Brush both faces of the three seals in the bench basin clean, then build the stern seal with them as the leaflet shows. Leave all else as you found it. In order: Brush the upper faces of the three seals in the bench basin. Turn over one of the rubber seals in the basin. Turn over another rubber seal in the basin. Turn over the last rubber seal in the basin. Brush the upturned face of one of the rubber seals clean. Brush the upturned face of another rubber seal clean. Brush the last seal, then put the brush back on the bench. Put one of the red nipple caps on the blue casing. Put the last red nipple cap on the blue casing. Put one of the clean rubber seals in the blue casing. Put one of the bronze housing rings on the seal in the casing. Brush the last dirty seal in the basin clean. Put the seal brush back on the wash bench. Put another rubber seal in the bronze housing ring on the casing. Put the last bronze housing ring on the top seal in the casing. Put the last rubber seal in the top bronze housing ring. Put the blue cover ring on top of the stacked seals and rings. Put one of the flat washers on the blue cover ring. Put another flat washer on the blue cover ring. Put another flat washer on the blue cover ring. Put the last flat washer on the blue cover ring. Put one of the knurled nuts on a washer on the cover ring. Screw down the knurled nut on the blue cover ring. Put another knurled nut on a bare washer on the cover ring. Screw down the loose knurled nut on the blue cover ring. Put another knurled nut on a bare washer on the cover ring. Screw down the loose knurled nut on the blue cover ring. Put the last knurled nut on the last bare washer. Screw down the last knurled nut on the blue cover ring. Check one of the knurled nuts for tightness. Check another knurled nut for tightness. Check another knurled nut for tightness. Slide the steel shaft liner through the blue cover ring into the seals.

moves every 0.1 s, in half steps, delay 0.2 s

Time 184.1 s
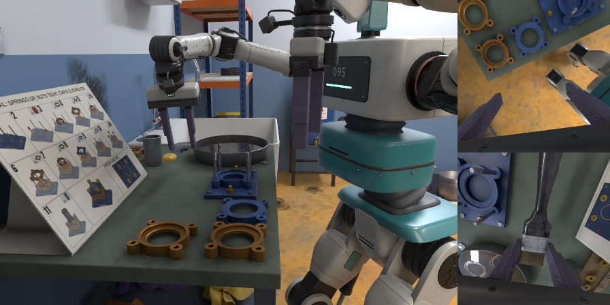C516 R464565486506596528400505506050e494496538 L534542411500600500539500592128e573488349

R485572462507506504500
R493566481
R497544494499500501500
R497520500
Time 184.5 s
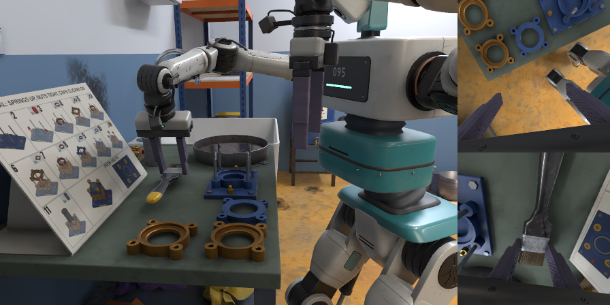C516 R460580475505593537401500512050e493504516 L534542411500600500539500592128e573489349

hold
hold
R501500501
hold
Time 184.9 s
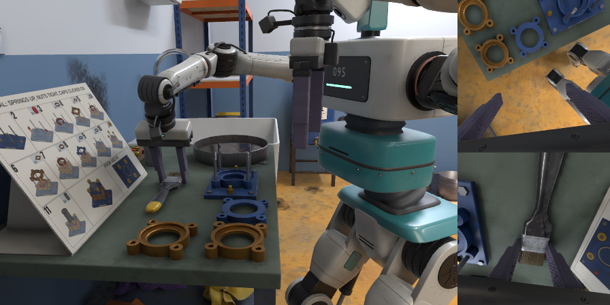C516 R460584475504593536401499512050e492507515 L534542411500600500539500592128e573489349

R501500501500500500516
hold
R500500500
hold
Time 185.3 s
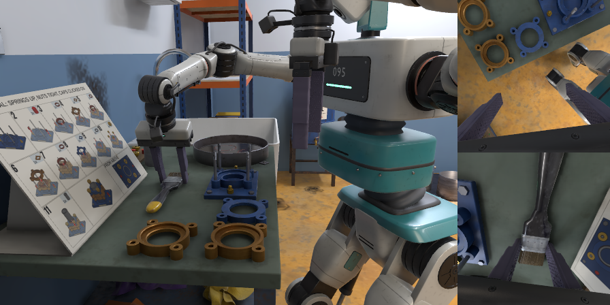C516 R460584475504593536401500512050e492507516 L534542411500600500539500592128e573489348

hold
hold
hold
hold
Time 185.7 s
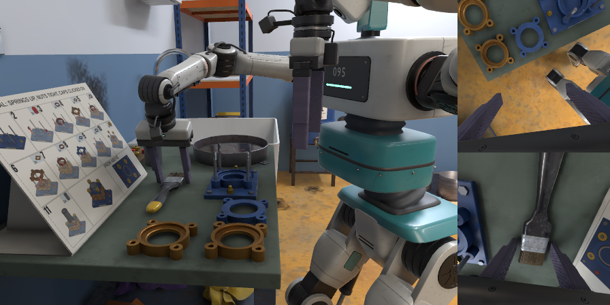C516 R460584475504593536401500512066e492507516 L534542411500600500539500592128e573489348

R500456500
R500420500
R500440500
R500482500
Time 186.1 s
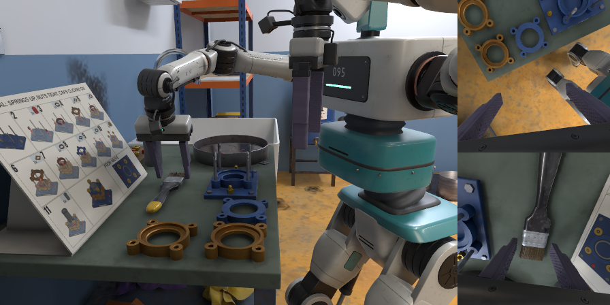C516 R460577475504593536401499512066e492505516 L534542411500600500539500592128e573489348

hold
hold
B500500501
B499500511
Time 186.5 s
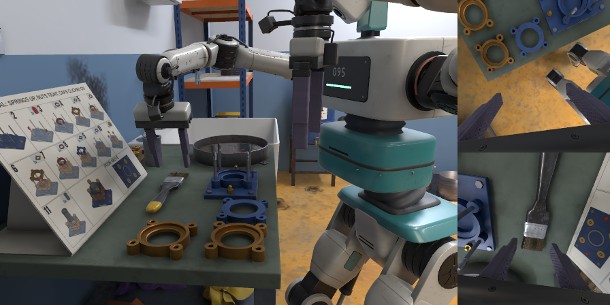C516 R460572475504593536401500512066e493502516 L534542411500600500539500592128e573489348

B499500527
R500500497 B499500544
L503500497500498500500 B499500555
R500500497 B498500557
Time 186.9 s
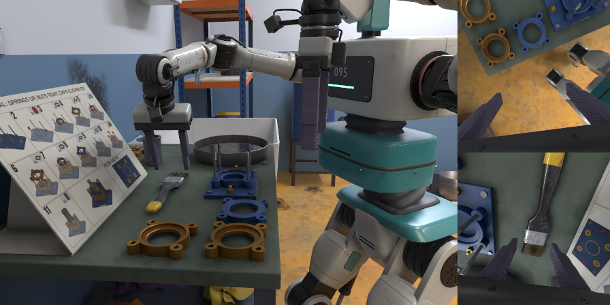C516 R460572468502593536400500507066e492502512 L538542408500600500534500594128e578489348

B498500551
B499500539
B500500522
R500500503 L497500500
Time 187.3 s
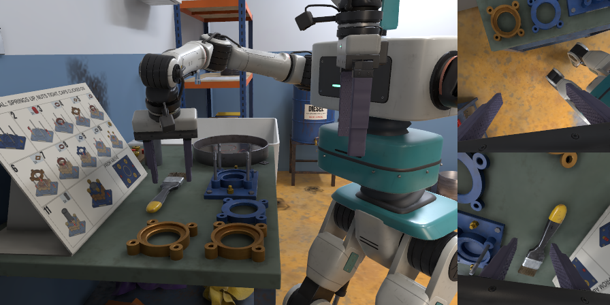C516 R464572445496593536400500490066e488502494 L551542399500600500517500599128e600489346

R499500504 L496500501
L499500501
hold
hold
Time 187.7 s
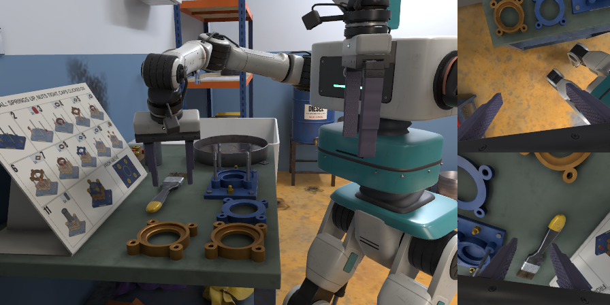C516 R464572442495593536401499488066e487502490 L552542398500600500515500599128e605489346

hold
hold
R488476531497508503496
R475456560493518507490
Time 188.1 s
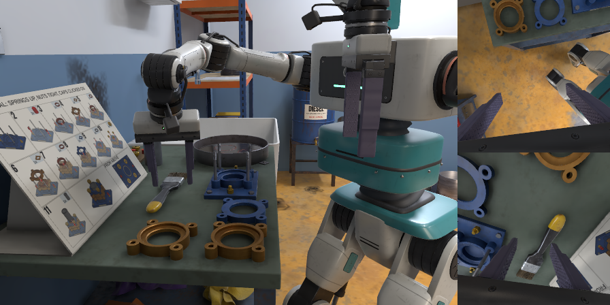C516 R464572442495593536401500488066e487502490 L552542398500600500515500599128e605489346

R467458579490524507500
R465470587490526507486
R464474590490526507500
R464474590491528506494
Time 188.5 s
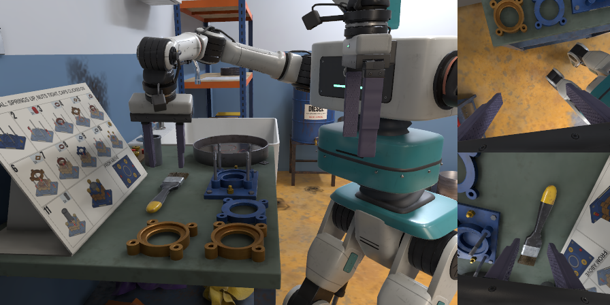C516 R459565456495595531400494502050e484497504 L552542398500600500515500599128e605489346

R463474588490528504500
R463474588490526504494
R464474590491526506500
R466474589491528506495e517498575
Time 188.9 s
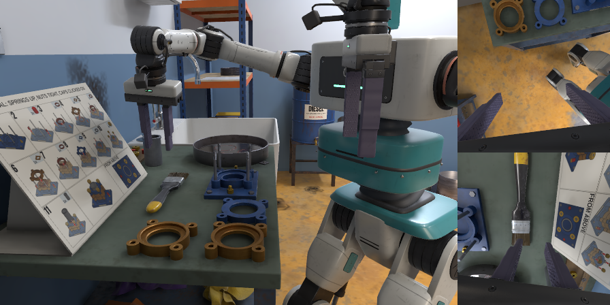C516 R451559476497597523403491524038e483495526 L552542398500600500515500599128e605489346

R465474587491528503500e520498567
R463478588491528503500
R463492591491528503500
R463506591491528503500
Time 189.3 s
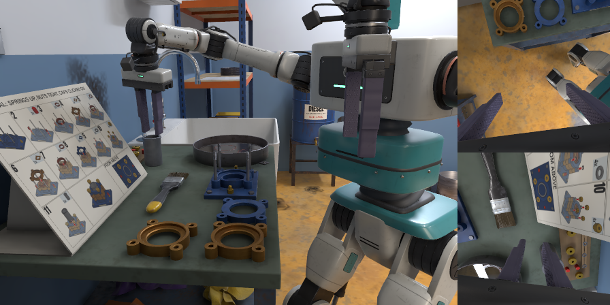C516 R443553495498599516411491544033e487496543 L552542398500600500515500599128e605489346

R463518588491528503500
R463524588491528503497
R464526590491528503500
R466526589491528503500
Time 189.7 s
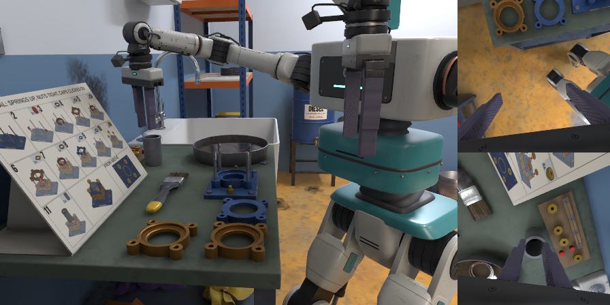C516 R435555515499600509423493563033e491500556 L552542398500600500515500599128e605489346

R465528587493528501500
R465536581492526500500e511510517
R473558562494518500500
R484574538499510501500
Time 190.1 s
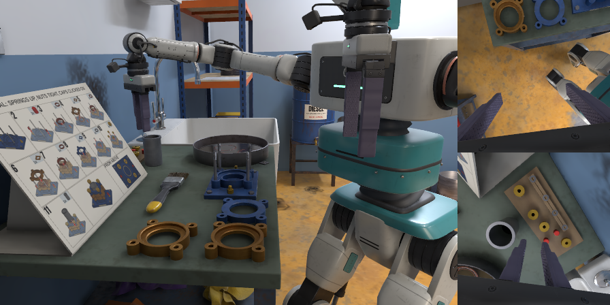C516 R427562535500600502438498579030e494505564 L552542398500600500515500599128e605489346

R493558515
R499526504
hold
R500500500500502500500
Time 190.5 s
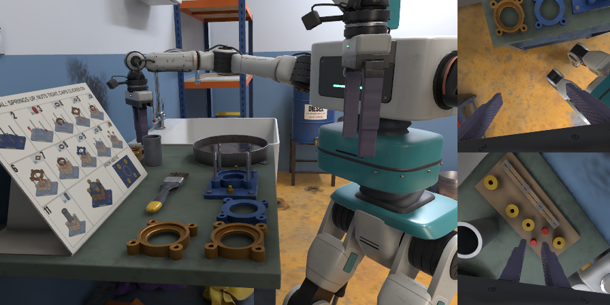C516 R424574542500600500444500583030e495509566 L552542398500600500515500599128e605489346

hold
hold
R503526500
R503550500
